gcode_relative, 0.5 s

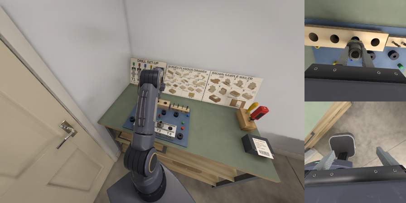R 391 -277 1197, 0 0 -100, 0 -100 0, 110. L 469 588 997, 0 0 -100, 57 -82 0, 32. Base. Head 54 45. Camera 22 68 1597, 42 57 -71, 80 -59 0

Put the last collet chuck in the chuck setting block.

T1 G91 G1 X-0.2 Y-0.6 Z-0.1
T2 G91 G1 X-31.6 Y-86.2 Z33.6 A0.0 B0.0 C0.0 S0.0
